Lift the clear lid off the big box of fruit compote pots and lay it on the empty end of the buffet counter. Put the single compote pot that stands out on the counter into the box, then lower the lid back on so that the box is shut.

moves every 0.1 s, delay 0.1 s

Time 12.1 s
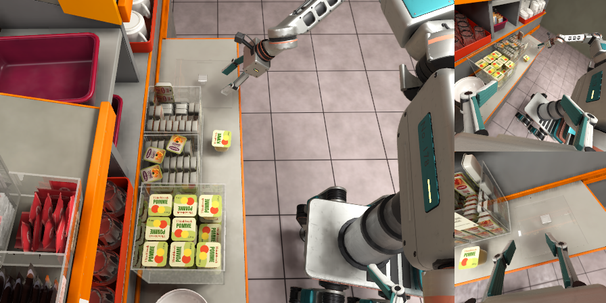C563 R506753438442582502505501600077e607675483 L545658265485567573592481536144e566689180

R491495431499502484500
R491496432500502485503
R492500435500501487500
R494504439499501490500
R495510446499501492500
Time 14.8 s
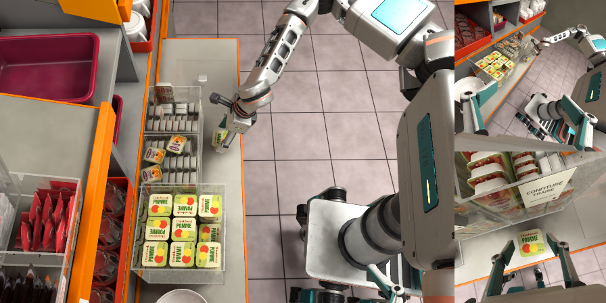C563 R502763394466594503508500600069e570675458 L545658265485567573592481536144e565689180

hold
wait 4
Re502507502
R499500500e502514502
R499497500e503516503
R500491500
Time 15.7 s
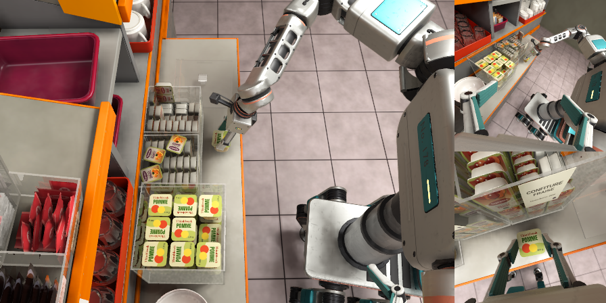C563 R502763394466594503508500600060e571678458 L545658265485567573592481536144e566689180

R500480498
R500467492500499500500
R499454485
R498446475500498500500
R497441468500498500500
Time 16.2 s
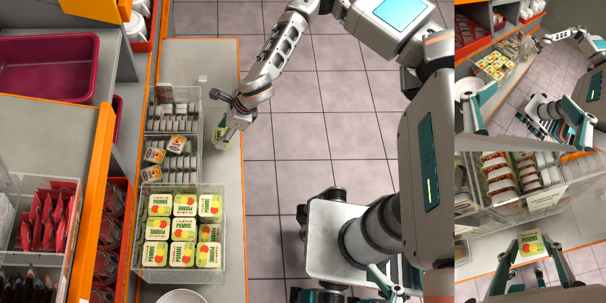C563 R502755392466594503508500600060e571675458 L545658265485567573592481536144e566689180

R497439463500498500500
R497438462500498500500
R497437461500497500500
R497437461
R498438460500497500500
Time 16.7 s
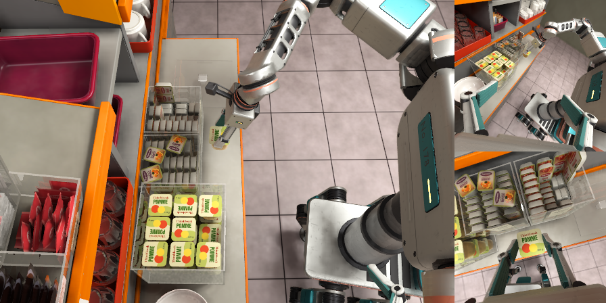C563 R501728377466594501504500600060e565659448 L545658265485567573592481536144e566689180

R497440458
R497444454500498500500
R495451448500498500500
R495461440
R494473434
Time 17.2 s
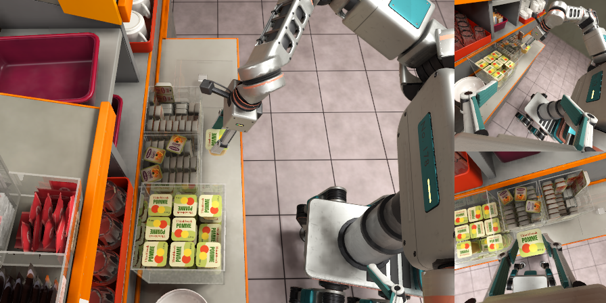C563 R500708361466594501502500600060e562648435 L545658265485567573592481536144e566689180

R493485430
R493494429
R493499428
R493502428
R493508429
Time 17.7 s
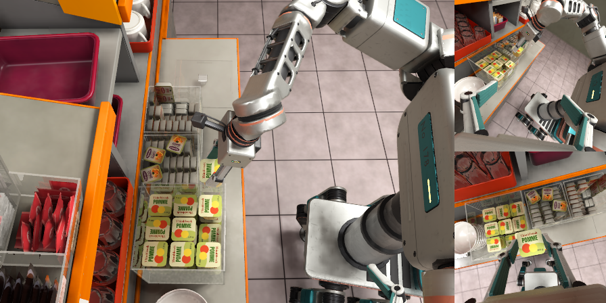C563 R497701332466594501501499600060e555644404 L545658265485567572592482536144e566688180

R493517436
R495530454
R497539473
R498538489
R499530497
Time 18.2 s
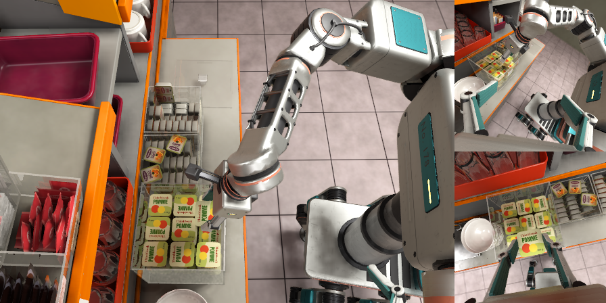C563 R495710311466594501501499600060e553650387 L545658264485567573592481536144e566689180

R500518499
hold
R500503500
hold
hold
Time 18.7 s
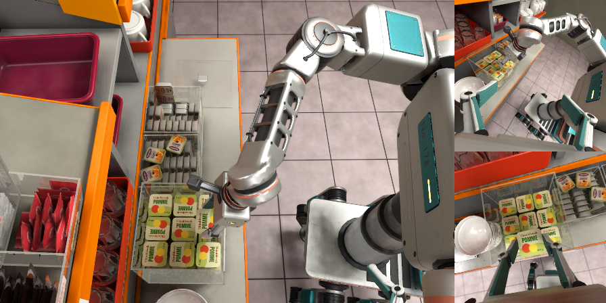C563 R495716311466594500501500600060e552653387 L545658264485567573592481536144e566689180

R500508500
R501517500
R501528500
R500534500
R500534500
